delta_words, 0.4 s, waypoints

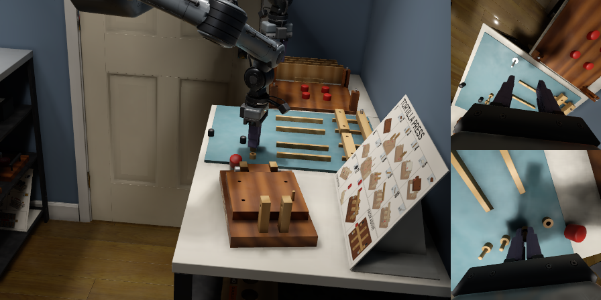R 125 721 1504, 0 100 0, -33 0 -94, 10. L 196 558 1838, 0 100 0, 94 0 34, 46. Base. Camera 759, 2 45 89, 100 -5 0

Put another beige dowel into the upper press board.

R up 5 tipaway 0 close 10 L right 0 B500500500
